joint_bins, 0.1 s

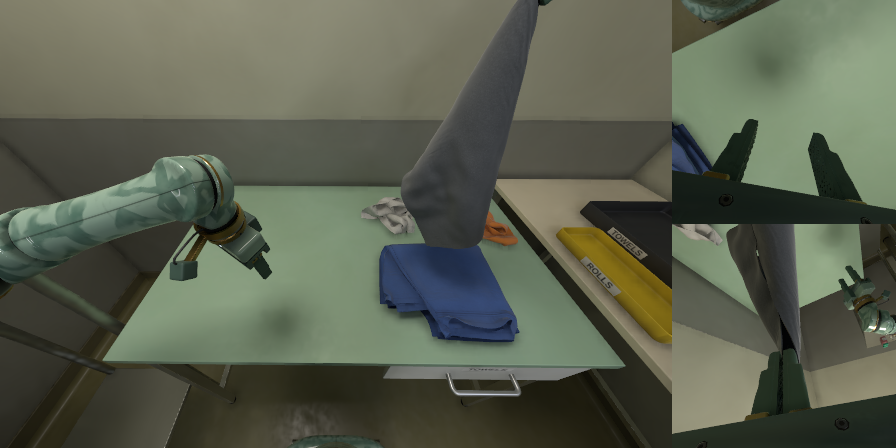R joints 115 40 -49 63 161 -137 23, 523 -247 1396, 24 66 -71, -94 34 -1, 2. L joints 79 46 -71 125 117 -117 80, 414 164 1008, 13 -9 -99, 58 82 0, 51. Torso joints 340. Base. Head 0 44. Camera 148 2 1380, 72 0 -70, 0 -100 0

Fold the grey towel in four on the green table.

128 128 128 128 128 128 128 7 128 129 128 128 128 128 127 118 128 128 128 128 128 122
